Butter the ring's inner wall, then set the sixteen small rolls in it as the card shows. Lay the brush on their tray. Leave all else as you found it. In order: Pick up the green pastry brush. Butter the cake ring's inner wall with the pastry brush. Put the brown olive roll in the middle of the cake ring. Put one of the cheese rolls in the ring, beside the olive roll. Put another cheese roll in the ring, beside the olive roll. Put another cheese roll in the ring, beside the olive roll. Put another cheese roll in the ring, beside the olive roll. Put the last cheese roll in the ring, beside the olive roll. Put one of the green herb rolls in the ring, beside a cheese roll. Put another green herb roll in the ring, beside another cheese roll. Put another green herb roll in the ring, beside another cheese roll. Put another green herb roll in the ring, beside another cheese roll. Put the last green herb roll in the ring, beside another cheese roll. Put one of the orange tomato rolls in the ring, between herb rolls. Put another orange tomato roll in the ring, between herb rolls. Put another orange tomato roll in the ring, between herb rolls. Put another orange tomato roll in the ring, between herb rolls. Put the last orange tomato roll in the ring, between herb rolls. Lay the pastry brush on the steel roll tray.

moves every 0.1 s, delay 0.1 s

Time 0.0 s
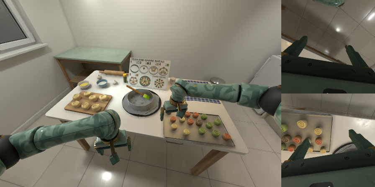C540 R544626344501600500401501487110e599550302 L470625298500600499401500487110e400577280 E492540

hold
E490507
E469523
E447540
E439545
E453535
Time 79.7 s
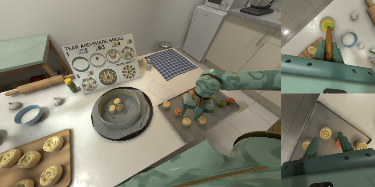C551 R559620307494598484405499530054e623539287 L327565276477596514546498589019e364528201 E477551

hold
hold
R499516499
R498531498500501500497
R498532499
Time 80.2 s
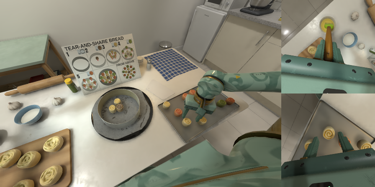C551 R559624306495598483405500530054e622541291 L327565276477596514546498589019e364528202 E477551

R499523500
R500512499501500500497
hold
R500500500500500501497
hold
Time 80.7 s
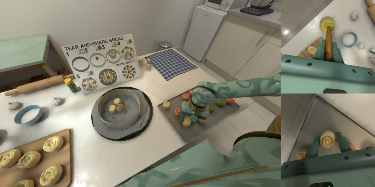C551 R559633306495598483405500531045e620543293 L327565276477596514546498589019e364528201 E477551

R501500500500500500497
hold
R500499499500500500497
hold
hold
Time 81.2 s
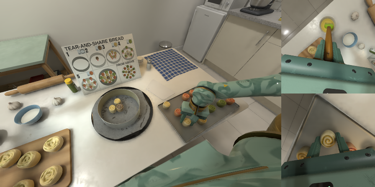C551 R559633306495598483405500531040e620543293 L327565276477596514546498589019e364528201 E477551

R500497500
R500481500500499500497
R499463500500499500496
R493454500500499500509
R484455501500498499497
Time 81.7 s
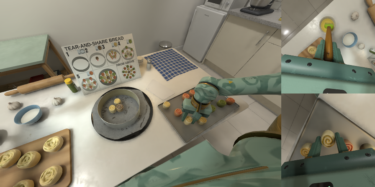C551 R558622306494598484405500530037e623540289 L327565276477596514546498589019e364528201 E477551

R470469504500496499500
R456484506500494500500
R448494506499493500496e460508552
R446499506500493500509e454509550
R446501507501493500497e450509544
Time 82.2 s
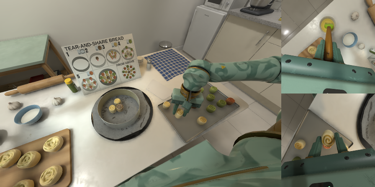C551 R537611309497599483402501521035e606543310 L327565276477596514546498589019e364528201 E477551

R446502506500493501509e447508538
R446501507500493501500
R445501507500493501500
R445501507500493501500
R446501506500493501500
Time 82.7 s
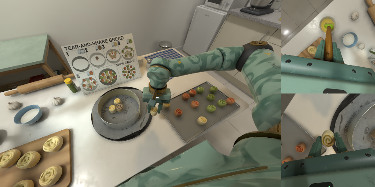C551 R508612313500598482400501507035e576546327 L327564276477596514546498589019e364528201 E477551

R446501507501493501500
R446501507501493501500
R446502507500494501500
R448502506500494501500
R456501505500494501500
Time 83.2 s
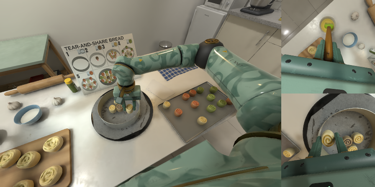C551 R479613317502598482400501495035e546547330 L327564276477596514546498589019e364528201 E477551

R467500505501495501500
R483500503
R495500502
hold
hold
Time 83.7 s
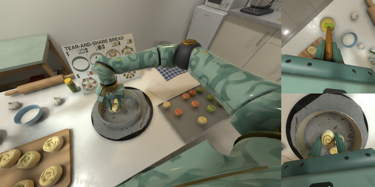C551 R467613319502599483401501489035e537547329 L327564276477596514546498589019e364528201 E477551

R500508500499500501500
R500518499
R500524498
R500525497
R501525499
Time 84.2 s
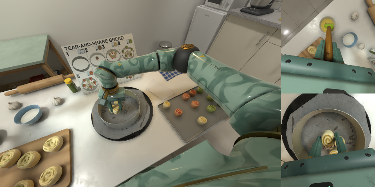C551 R467621318502598482401500489035e536552328 L327564276477596514546498589019e364528201 E477551

R500523502
R500519502e499515496
R500515500
R500511499
R501507499501500500510
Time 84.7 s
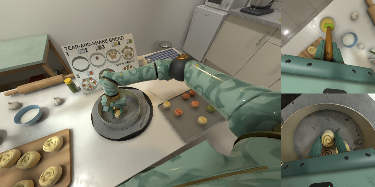C551 R467632319502598482401500489035e535559326 L327564276477596514546498589019e364528201 E477551

R501504500
hold
hold
R500496500
R501480500
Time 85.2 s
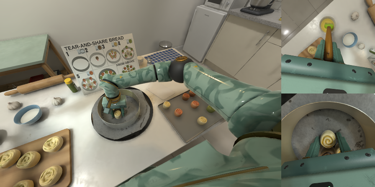C551 R467633319502598483401500489045e535559326 L327564276477596514546498589019e364528201 E477551

R502463500
R510456501500503500500
R520460504501506499500
R534475507502509498500
R545491510503512498503
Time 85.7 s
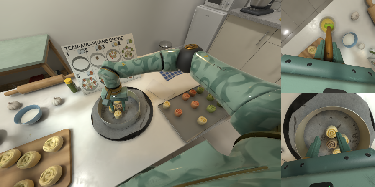C551 R472615320501599484400500495045e545548330 L327564276477596514546498589019e364528201 E477551

R552501511503514498500
R555505512503515498500
R555506512504515498500e555504492
R555506512504515498500e554501489
R556506512504516499500e553498485
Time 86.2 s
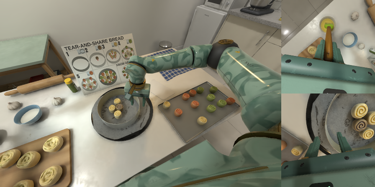C551 R500616326500600491402502522048e574548328 L327565276477596514546498589019e364528201 E477551

R555506512504516499504
R555505512503515499500
R553505512503514499500
R545505510503512499500
R535504507503510500500
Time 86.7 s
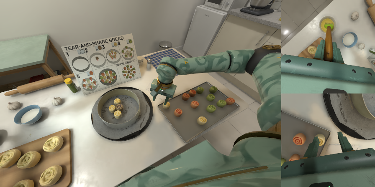C551 R530619332499600498412501548052e599546316 L327565276477596514546498589019e364528201 E477551

R520502504
hold
R500499500500501499500
R500499500
R500500500500500500500
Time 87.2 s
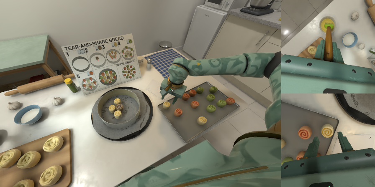C551 R537620334500600500416500554052e603545313 L327565276477596514546498589019e364528201 E477551

hold
R500502499
R501515498
R501528497500499500497
R501530498
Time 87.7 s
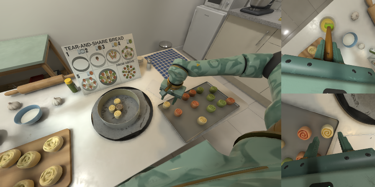C551 R537625333500600500416500554052e602548313 L327565276477596514546498589019e364528201 E477551

R500523499500500500497
R500512499
hold
hold
R500499500501500500497
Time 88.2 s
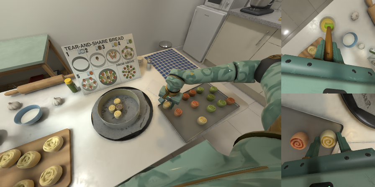C551 R537633333500600499416500554046e601551314 L327565276477596514546498589019e364528201 E477551

R500500500500500500496
R500500500500500500500
R500499500500500500497
hold
hold
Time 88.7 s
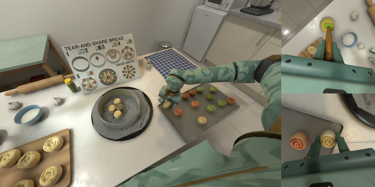C551 R537633333500600500416500554040e601551314 L327565276477596514546498589019e364528201 E477551

R501496499
R501480499500500500497
R499462500500500500496
R492453500500502500509
R481455501500504500497
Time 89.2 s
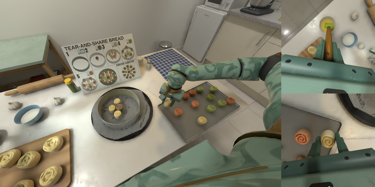C551 R536622333500600500416500554037e602546313 L327565276477596514546498589019e364528201 E477551

R466470502500507500500
R453486502499511500500
R445496502499512500496
R443500502500512500509
R443502503501513500497
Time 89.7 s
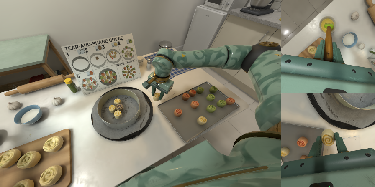C551 R514611335500600499426501568035e581546325 L327565276477596514546498589019e364528201 E477551

R444503503500513500509
R443502503500512501500
R444502502501512501500
R452502502501511501500
R462501502501508501500
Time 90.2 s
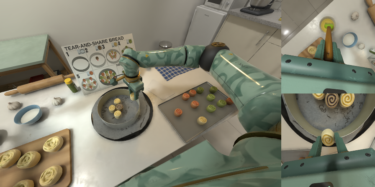C551 R484613337501600499444501583035e552550330 L327565276477596514546498589019e364528201 E477551

R479500501501504501500
hold
hold
R501500500
R501502500
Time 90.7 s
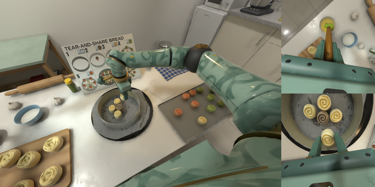C551 R476613337500600500449500586035e547551330 L327565276477596514546498589019e364528201 E477551

R502509501500501500500
R504517502
R504523502
R504525503
R501525500
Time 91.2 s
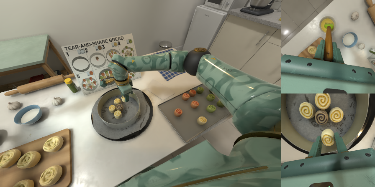C551 R477621338500600500450500586035e548556329 L327565276477596514546498589019e364528201 E477551

R498523497
R497519498
R499516499
R500511500
R501507499500500500510
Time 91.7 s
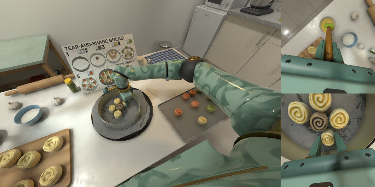C551 R477632338500600500450500586036e546561327 L327565276477596514546498589019e364528201 E477551

R501504499
hold
hold
R500496500
R500480500
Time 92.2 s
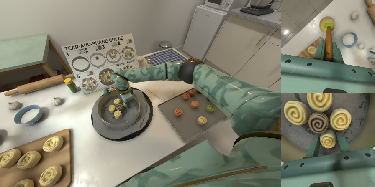C551 R477634338500600500450500586046e546562327 L327565276477596514546498589019e364528201 E477551

R502464499
R509457497499503500500
R518460495499506499500
R531474491499511499500
R542488488498516498500e540499499
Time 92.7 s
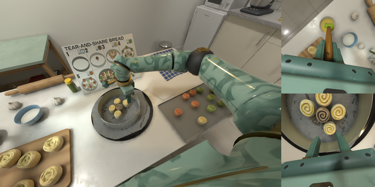C551 R482616336500600500455500589046e555551330 L327565276477596514546498589019e364528201 E477551

R549497487498518498500
R551502486498518498503
R551504485498518497500
R551504485498519497500
R551504486498519497500
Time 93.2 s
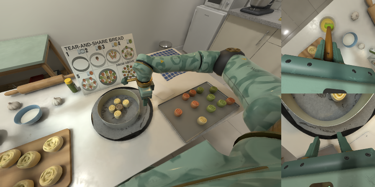C551 R508615329503600497487504599049e580553325 L327565276477596514546498589019e364528201 E477551

R552503486498519497500
R552503486499519496500
R551504485499518496500
R551504485499518497500
R551503485499519497503
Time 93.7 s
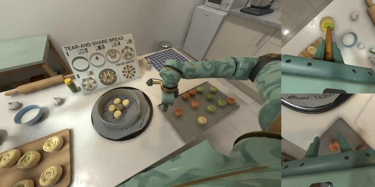C551 R535617321506600493522505597049e604550311 L327565276477596514546498589019e364528201 E477551

R551503486499519496500
R550503486499518496500
R550503486499518496500
R550503485499518496500
R549503486500518496500
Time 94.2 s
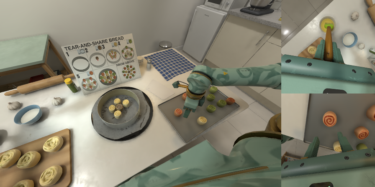C551 R562618313509599489554504584052e622540290 L327565276477596514546498589019e364528201 E477551

R546503487500517496500
R538502489500513497500
R528501492500510498500
R516501496
R505500499500502499500
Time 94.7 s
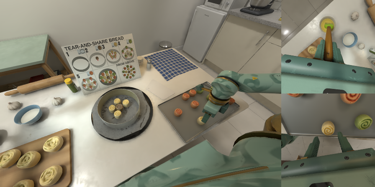C551 R582620307511599487574501567052e628531276 L327565276477596514546498589019e364528201 E477551

hold
hold
R497515498500499500500
R495529497500499500497
R496531498
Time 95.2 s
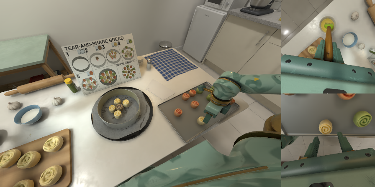C551 R582624306511598487574500567052e627534280 L327565276477596514546498589019e364528202 E477551

R499524499501500500497
R500513499
hold
R500500500
R500500500500500500497
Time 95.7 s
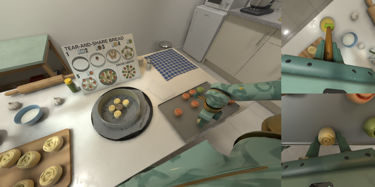C551 R581633306512598487574500567045e625536283 L327565276477596514546498589019e364528201 E477551

hold
R500499500500500500497
hold
R500496500
R501481500
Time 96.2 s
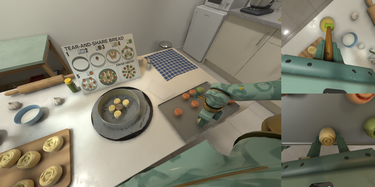C551 R581633306512598487574500567040e625536283 L327565276477596514546498589019e364528201 E477551

R500464500500499500497
R494455502500499500496
R486455505500499500500e502497494
R473468512500497500500e494511515
R461483518499495500500
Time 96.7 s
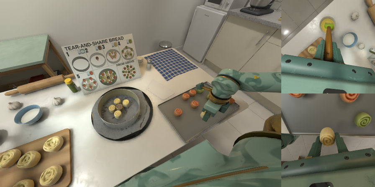C551 R577613308512599488573500569037e626534281 L327565276477596514546498589019e364528202 E477551

R453494520499495500500
R450499519500495500500
R449501516500494500500
R448501513500494500500
R447501511500495500500
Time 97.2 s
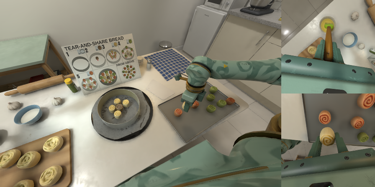C551 R551611318513598488565500576037e610548306 L327565276477596514546498589019e364528201 E477551

R447501509501495500500
R447501508501494501500
R447501507500494501500
R447501507500495501500
R447501506500495501500
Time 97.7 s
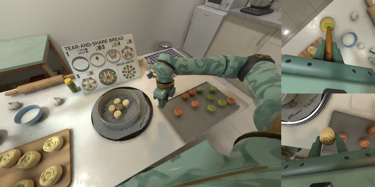C551 R522612324514598490557500582037e583555323 L327565276477596514546498589019e364528201 E477551

R447501503500494500500
R447501500501494500500
R447501498501495501500
R448501496500495501500
R454501495500495501500
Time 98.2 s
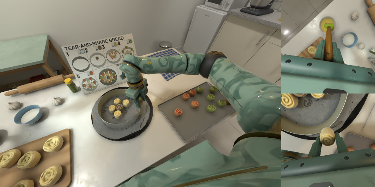C551 R493613325516598491549500587037e553556329 L327565276477596514546498589019e364528201 E477551

R462501495501496501500
R478500497
R493500499500499501500
hold
hold
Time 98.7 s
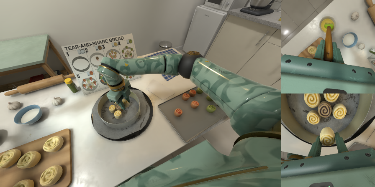C551 R479613323516598492544500590037e543556328 L327565276477596514546498589019e364528201 E477551

hold
hold
R501507501
R501516501
R502523500
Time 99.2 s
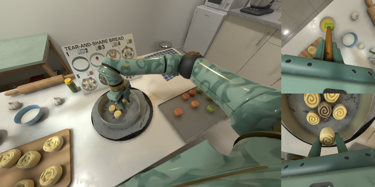C551 R479616324516598492544500590037e543558328 L327565276477596514546498589019e364528201 E477551

R502526499
R500525500
R499523500
R499519500501501501500
R500515500
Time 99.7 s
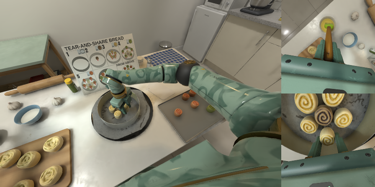C551 R480629323516598492544500590037e542565325 L327565276477596514546498589019e364528201 E477551

R501511500500500500500
R500507500500500500508
R500503500
hold
hold
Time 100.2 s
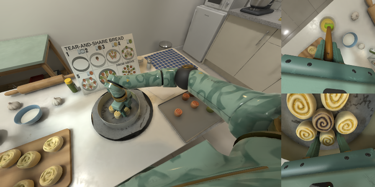C551 R479634324515599492545500589045e542567324 L327565276477596514546498589019e364528201 E477551

R500496499
R500481499
R502465500e504483507
R509457500e511480509
R517459500500501500500
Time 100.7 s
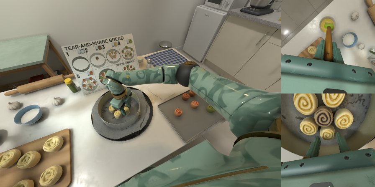C551 R480623324515599493545500589045e545561327 L327565276477596514546498589019e364528201 E477551

R531473501501503501500
R543487501501504501503
R550497501501504501500
R553502501501504501500
R554504502501505501500
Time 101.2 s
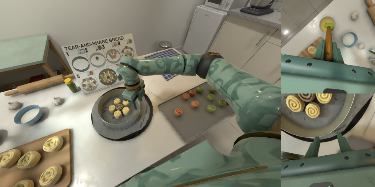C551 R500614324512599494550499587048e568557327 L327565276477596514546498589019e364528201 E477551

R554503501501505501500
R554503501501504501500
R554503501501504501500
R553503501501505501500
R553503501501505501503
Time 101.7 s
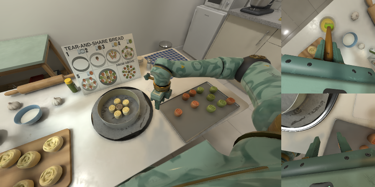C551 R529615324509600496557498582048e598553315 L327565276477596514546498589019e364528201 E477551

R553503502501505501500
R553503502501505502500
R553503501501504502500
R553503501501504501500
R552503501501505501500
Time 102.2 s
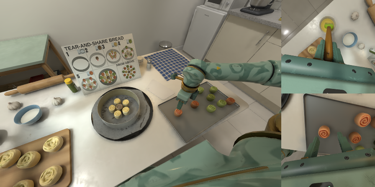C551 R558617325505600497564499577051e619542294 L327565276477596514546498589019e364528201 E477551

R552503502501505502500
R553502502501504502500
R553502501501504501503
R551502501501505501500
R548502502501505502500
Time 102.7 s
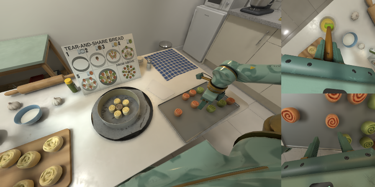C551 R587619325502600499570500571054e628529276 L327565276477596514546498589019e364528201 E477551

R539502501501504502500
R529502500501502501500
R516500500
R505500500e501502497
hold
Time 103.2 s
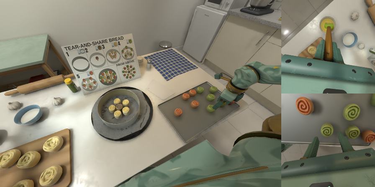C551 R602619326499600500574500568054e629526270 L327564276477596514546498589019e364528201 E477551

hold
R496514500
R493528500500501499497
R495531500
R499525500500500500497
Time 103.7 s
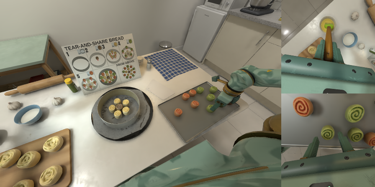C551 R600627326500600500574500567051e628530276 L327564276477596514546498589019e364528201 E477551

R500514499
R500504499501500500497
hold
R500499500500500500497
hold
